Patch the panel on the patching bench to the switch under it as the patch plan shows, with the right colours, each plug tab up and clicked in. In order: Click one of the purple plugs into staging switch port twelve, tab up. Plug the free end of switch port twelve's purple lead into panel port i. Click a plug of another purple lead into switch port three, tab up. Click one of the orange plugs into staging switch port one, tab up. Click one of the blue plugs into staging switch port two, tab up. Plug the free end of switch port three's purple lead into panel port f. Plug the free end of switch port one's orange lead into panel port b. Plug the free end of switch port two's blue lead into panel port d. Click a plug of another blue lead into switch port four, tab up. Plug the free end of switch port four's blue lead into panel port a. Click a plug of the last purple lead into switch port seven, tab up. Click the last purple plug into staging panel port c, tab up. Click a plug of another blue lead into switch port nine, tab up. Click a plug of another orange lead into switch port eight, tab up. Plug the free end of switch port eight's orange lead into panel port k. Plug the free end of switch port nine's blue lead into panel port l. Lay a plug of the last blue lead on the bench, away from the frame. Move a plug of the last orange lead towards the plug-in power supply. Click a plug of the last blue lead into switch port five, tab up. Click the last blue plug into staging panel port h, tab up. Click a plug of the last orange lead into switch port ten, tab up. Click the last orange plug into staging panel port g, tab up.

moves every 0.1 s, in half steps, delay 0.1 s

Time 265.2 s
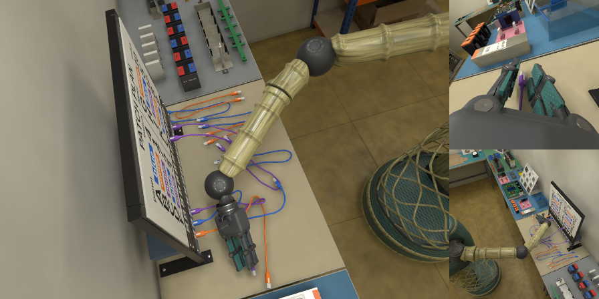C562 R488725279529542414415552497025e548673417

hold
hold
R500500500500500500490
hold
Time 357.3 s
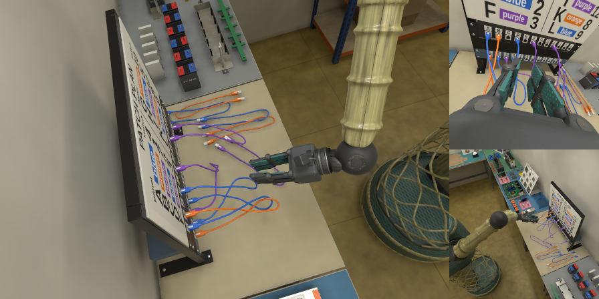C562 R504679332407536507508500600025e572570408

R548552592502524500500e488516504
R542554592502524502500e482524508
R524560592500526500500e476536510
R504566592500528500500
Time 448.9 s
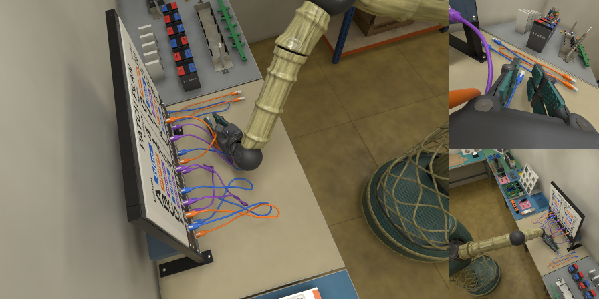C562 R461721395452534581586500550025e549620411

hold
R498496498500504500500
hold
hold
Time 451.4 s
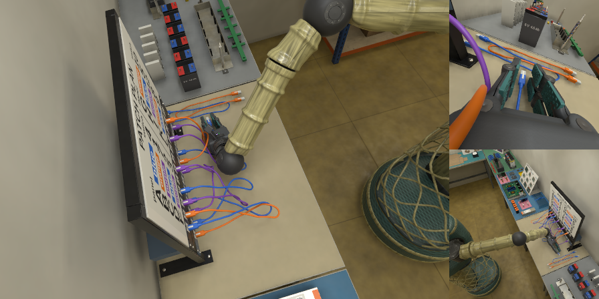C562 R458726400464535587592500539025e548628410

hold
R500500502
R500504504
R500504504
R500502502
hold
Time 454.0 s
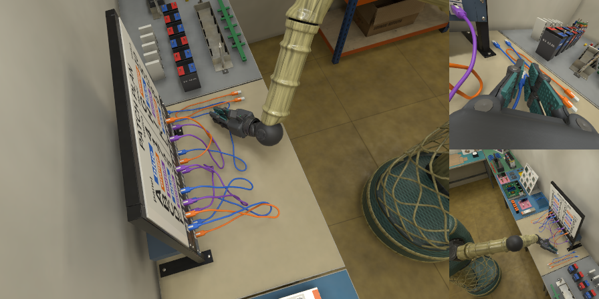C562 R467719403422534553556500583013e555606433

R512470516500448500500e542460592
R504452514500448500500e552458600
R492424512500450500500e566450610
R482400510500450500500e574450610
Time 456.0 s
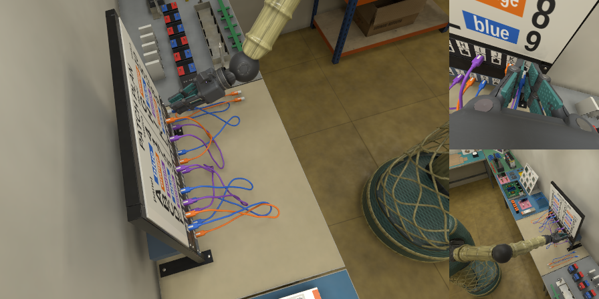C562 R442679387409534476474500597013e572586457

hold
R500498502
hold
R498498502500500498500
R494500500
R492500498
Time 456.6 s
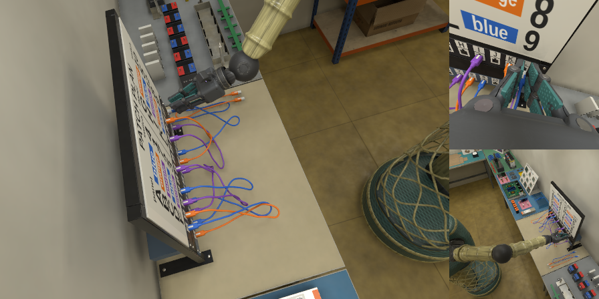C562 R442679388409534476474500597013e572586457

R492500494
R492498494
R492498494
R490498496
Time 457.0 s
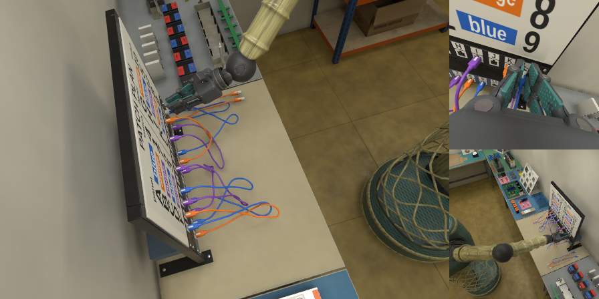C562 R440679387409535476474500597013e571587456

R490498496
hold
R496498498
hold
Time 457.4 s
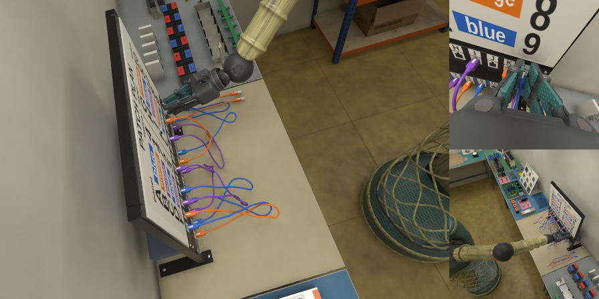C562 R438679387410535476474500597013e570587455

hold
R486500494
R474502490
R474502490
R478504492
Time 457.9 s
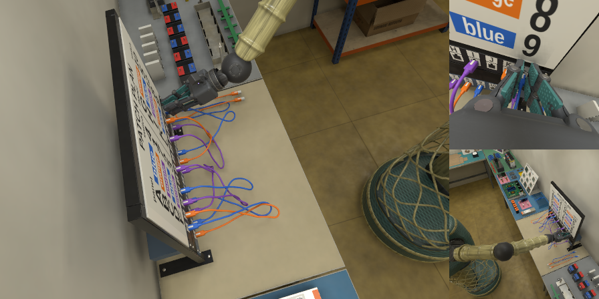C562 R437679386410535476474500597013e569588453

R480502494
hold
R480502492
hold
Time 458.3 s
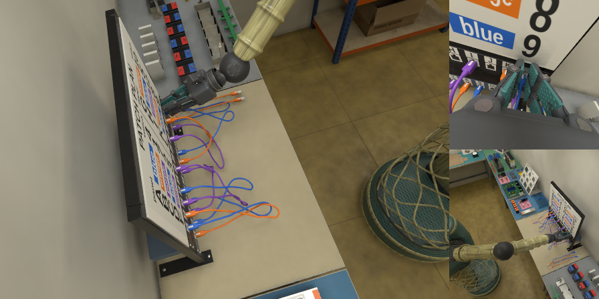C562 R436679386410536476474500597013e569588452

hold
R492500496
R502498498e502502512
R504498498e502502508
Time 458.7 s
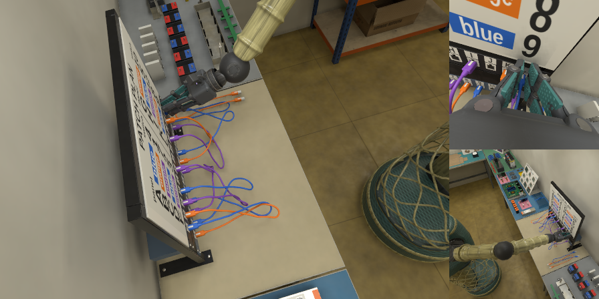C562 R436679386410536476474500597013e569588453

R504496498e500504504
R504496498e500504506
Re500500504
hold
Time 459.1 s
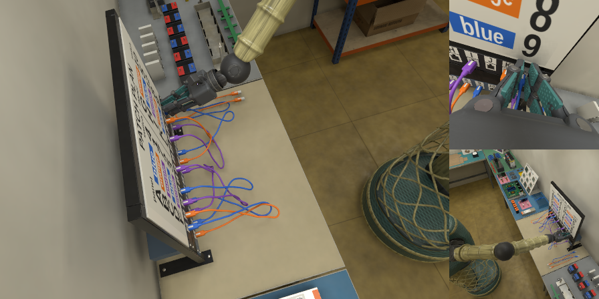C562 R436679386409535476474500597013e569588453

hold
R504496500500500500512
hold
hold
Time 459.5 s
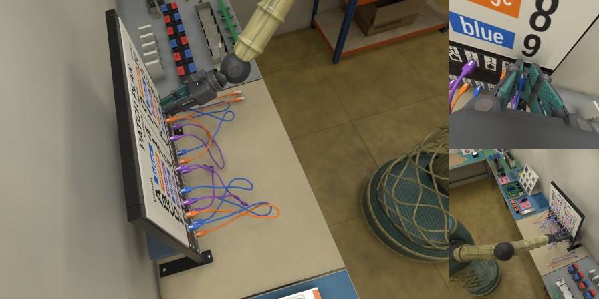C562 R436679387409535476474500597022e569588454

hold
R500500498
R500500496
hold
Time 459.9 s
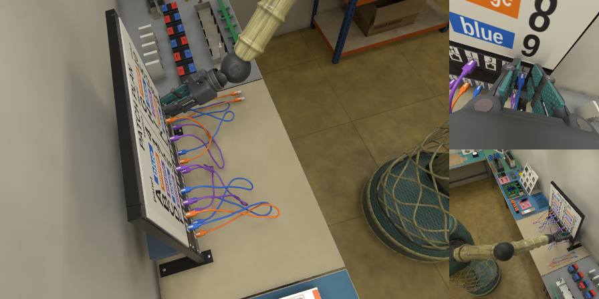C562 R436679387409535476474500597025e569588454

hold
hold
R504496500
R510492502
R520484506
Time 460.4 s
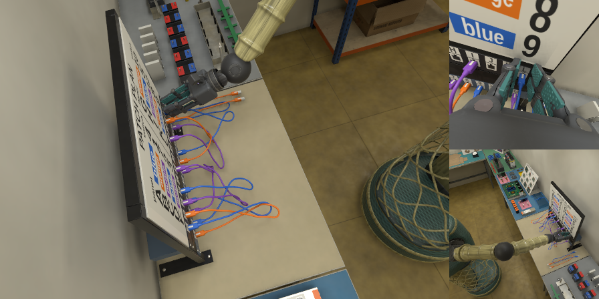C562 R437679387409535476474500597025e569588454

R532478514
R544474532e534476544
R550480550e542482562
R542500568e538504576
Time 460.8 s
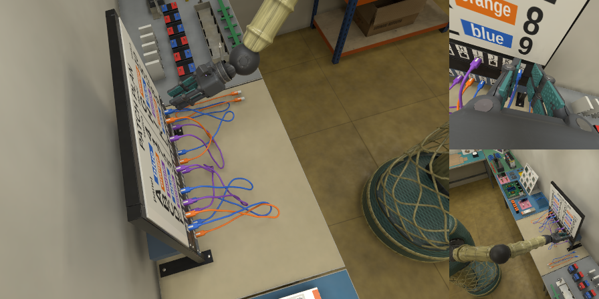C562 R444675391409535476474500597025e574584459

R526526578500498502500e528530582
R504556584e512558580
R486576580e498580570
R474588564e484590550
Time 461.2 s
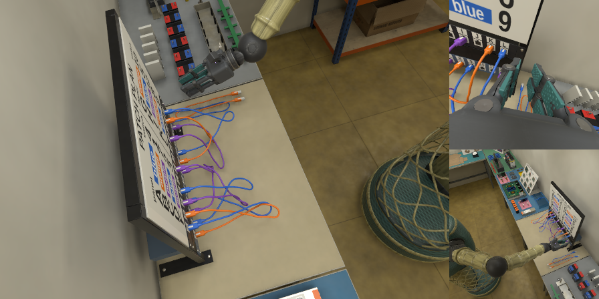C562 R448685410409534475473500596025e580594479

R470590546e476588530
R466592520500502502500e464582502
R462590496e454576476
R456586480498502500500e450566458
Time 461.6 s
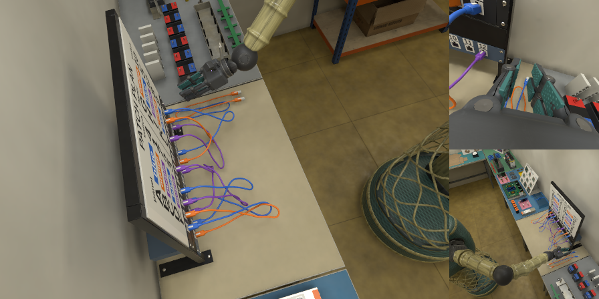C562 R440704416409534476474500597025e573611480

R454576476498504500500e450562450
R454558474e456550448
R456542474500502502500
R466522476
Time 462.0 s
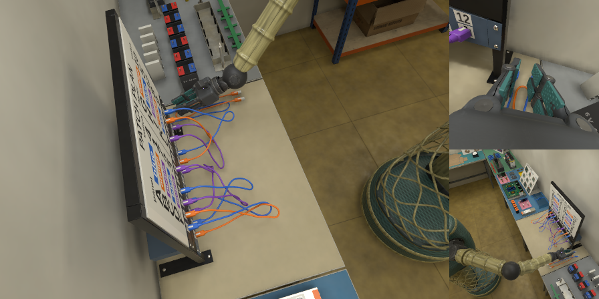C562 R431717412409533477476501597025e565620473

R480510482500502500500
R492500490
R496498494
hold
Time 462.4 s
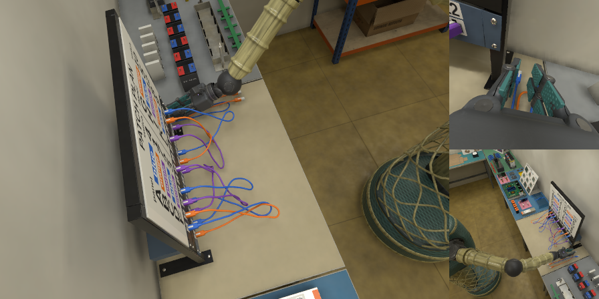C562 R427720410408533478477500597025e561624467

hold
R502498498
hold
R502498500
R502498502
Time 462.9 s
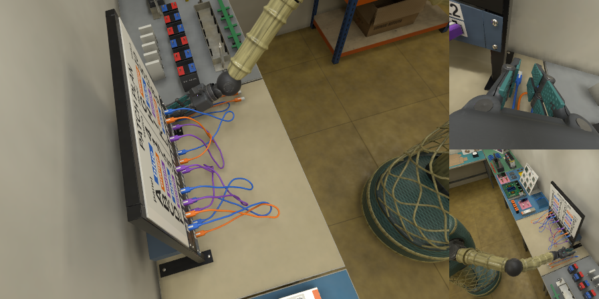C562 R426720410408533478477500597025e561624466

R500500502
R494504496
R486510492
R478520490502502498500
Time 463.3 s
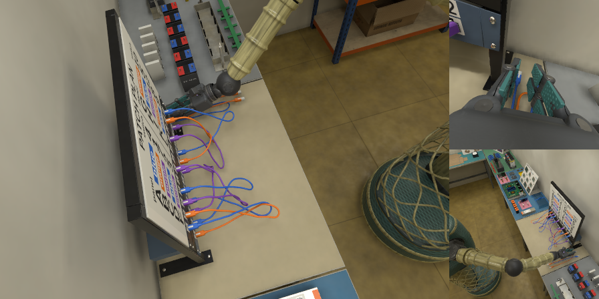C562 R425721409408533478477500597025e560626465

R476528490
R484522492
R494514496
R498504498
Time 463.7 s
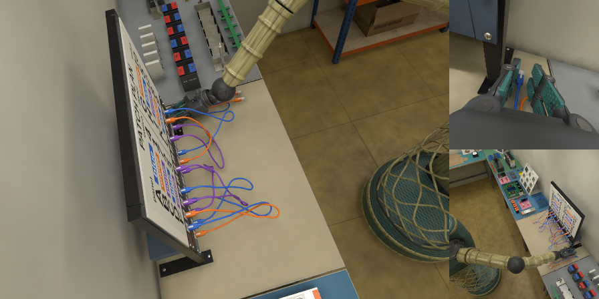C562 R421726408408534479478500598025e557630460

R500502496
hold
R502498498
hold
hold
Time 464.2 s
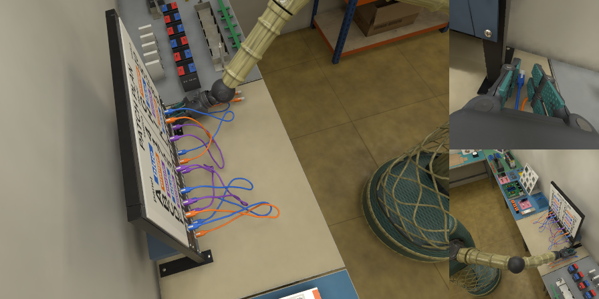C562 R421726407408534479478500598025e557630460

hold
R502498500500500500475
hold
hold
hold
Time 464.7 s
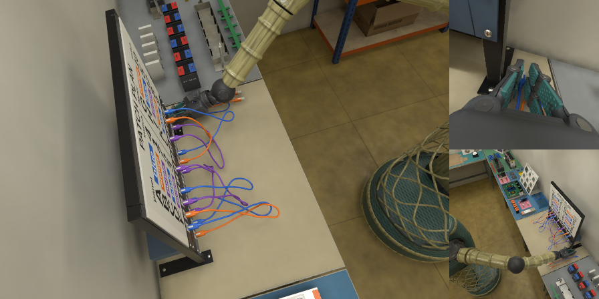C562 R421726408408534479478500598013e557630460

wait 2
R508492500
R518486504
R534472510
R546460516498500498500e526456540
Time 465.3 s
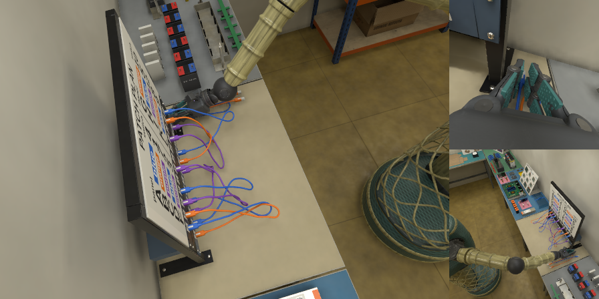C562 R423725408408534479478500598013e558628462

R552442532494500498500e540448560
R554428546490502498500
R554416558488502498500
R552412564486502496500e580478612
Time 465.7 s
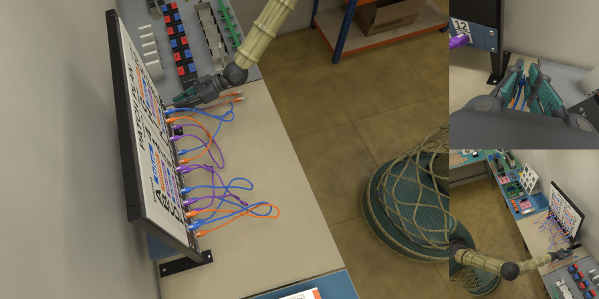C562 R436710418409534478479506598013e570616479

R552416562486502496500e590508624
R552420560488502498500e594532624
R558438544492496498500e588546610
R566464524500490500500e582554594
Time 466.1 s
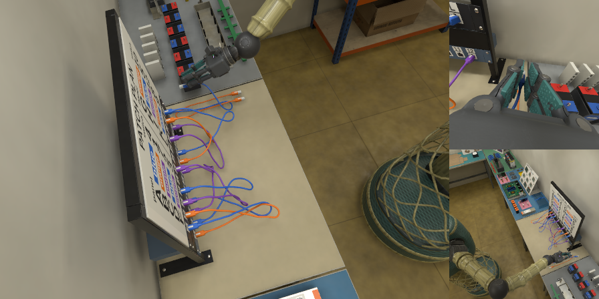C562 R448694430409535476480515597013e589620504

R570484508504486502500e572562578
R566498498506486502500e562568564
R560508490508486504500e554566552
R558514486510484504500e544570540
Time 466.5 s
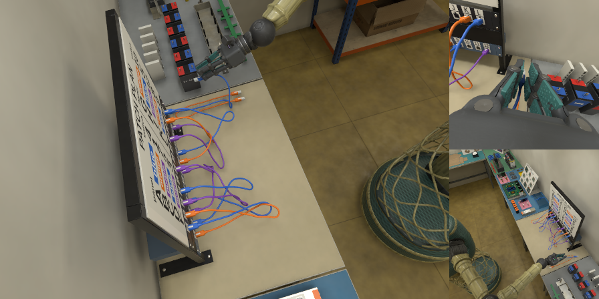C562 R462693430411534469470511595013e603633517

R556512486510484504500e548586538
R552510486508486504500e552612538
R546512482508488502500e548624528
R542512484508488502500e542606518
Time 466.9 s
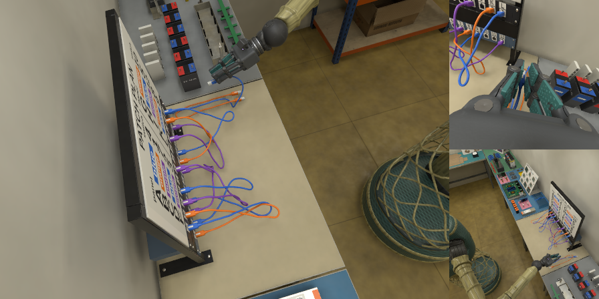C562 R471696428414535463462504592013e611648523

R542510486506488504500e540580514
R542512490506488504500e540568512
R558514486510484506500e550574512
R586522480514476508500e572592514
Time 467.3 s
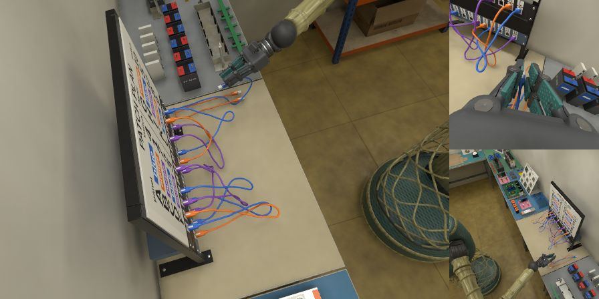C562 R482698424417535456452497588013e622671527

R610530478516472510500e592598516
R618532476516470512500e596594510
R614530470516468514500e586560510
R604530460512466512500e564506518
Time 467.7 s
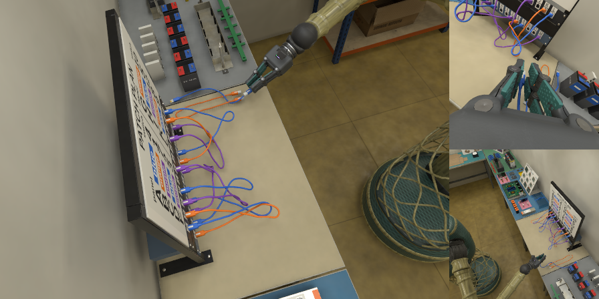C562 R506705419425534443436482575013e642691529

R594528452508468508500e536470520
R578526432502468500500e498452516
R564520412498466494500e458436508
R556516398496464492500e424406502
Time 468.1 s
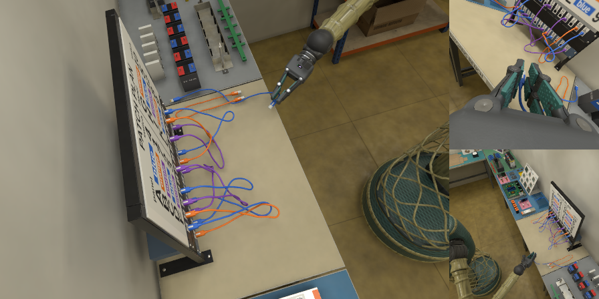C562 R522709408437534430423479560013e646687532

R552514398494466490500e410404492
R544514408494472490500
R538512420496476492500
R530510434498480494500
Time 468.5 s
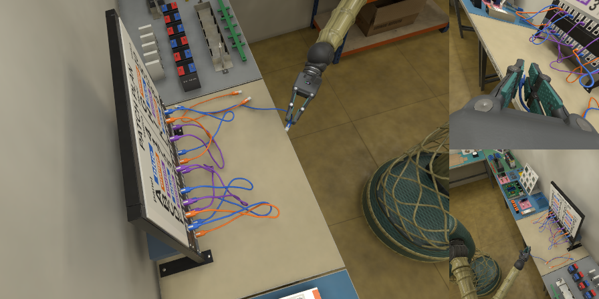C562 R532712388455534417411486542013e630670531

R522506452500484494500
R514502472500490496500
R506500488
R504500494
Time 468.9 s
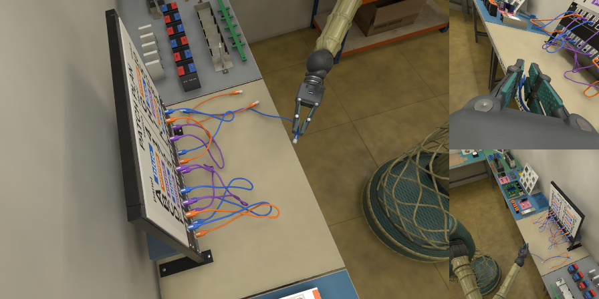C562 R536714379465534413406489534013e621666527

hold
R500500498
hold
hold
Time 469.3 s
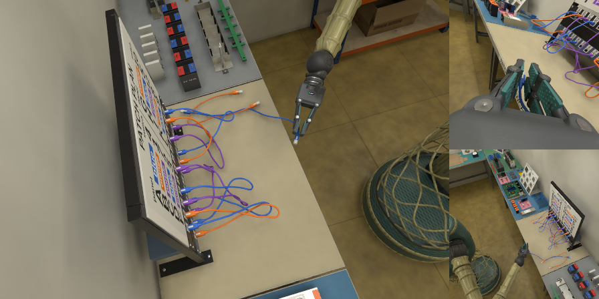C562 R536714379465534413406489533013e620665527

hold
hold
Re508522500
R502498502
R502500500e516540500
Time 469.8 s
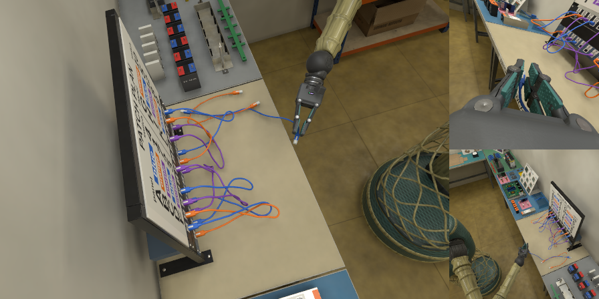C562 R536714379465534413406489533013e622668527

Re516546498
Re516550496
Re518550496
R500498500e520554494
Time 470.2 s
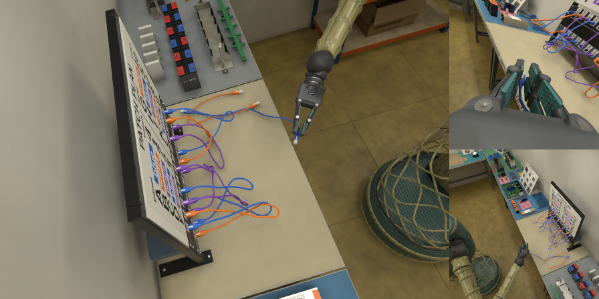C562 R536714379465534413406489533013e624676527

Re520556492
Re520558490
R504500498500504500500e514532496
R510502492500512500500e506502502
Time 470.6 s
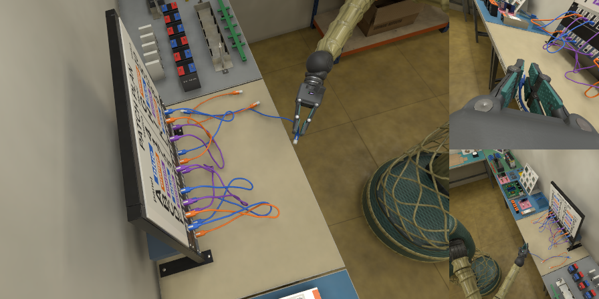C562 R536714379464534413407489534013e629689525

R518502488500518500500e514516500
R520502486500522500500e534572486
R516502486500524500500e546616468
R514502486500526500500e548626456
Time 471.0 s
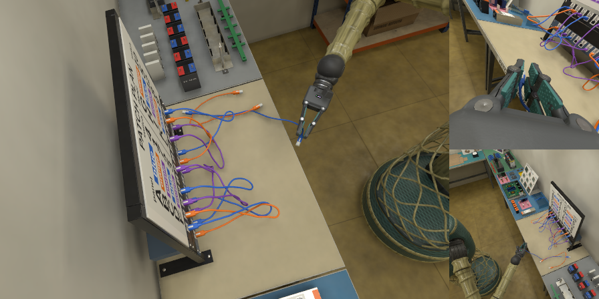C562 R540715376452535419413489548013e635702522

R516502484500526498500e542616452
R508504478498526498500e530610442
R490512462496530496500e506614420
R478512456496530496500e488598416
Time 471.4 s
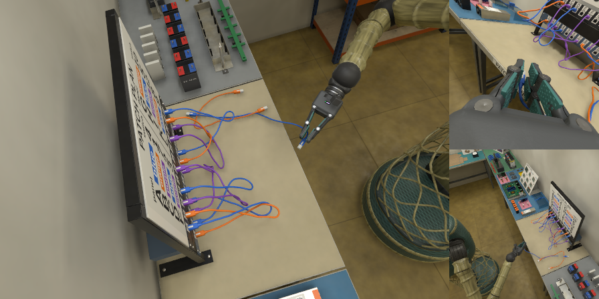C562 R540716371437534430424492564013e640726509

R484508472498518496500e488556448
hold
R502500500
hold
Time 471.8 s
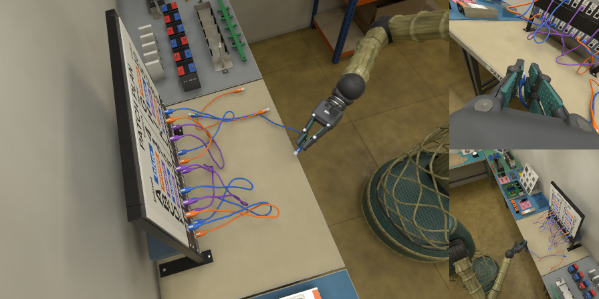C562 R538717368432535435429494570013e639733503

hold
hold
hold
R498498508498492500500
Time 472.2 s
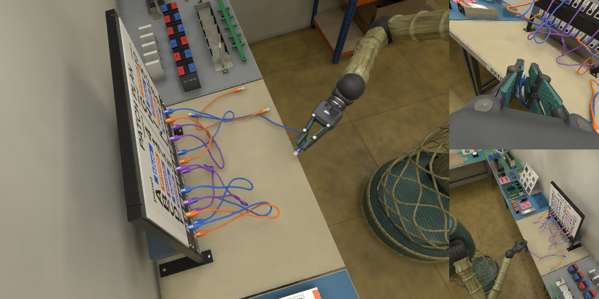C562 R538717368433535435429494570013e639733503

R496496516498484498500
R496494518498482498500e478416558
R496494514498482498500e480426546
R496496512500482498500e482428540
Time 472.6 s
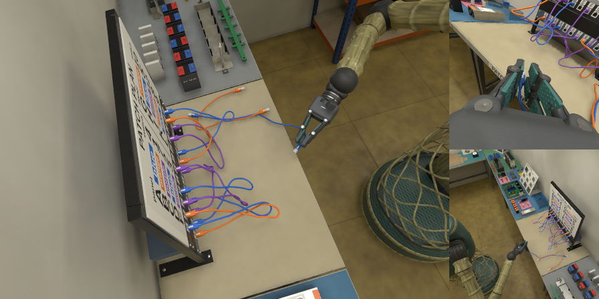C562 R537716371441534427421496561013e635718513

R494494514500484498500e478420538
R496496514498484498500e470398544
R496496514498484498500e456368546
R496494510500484498500e450358538
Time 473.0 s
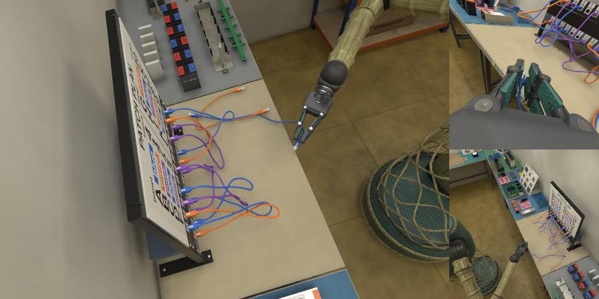C562 R536715374451534420414497551013e629696522

R496496506500486498500e452374522
R498498502500490500500
R496500504500492500500e460396506
R494500508500494500500e448364498
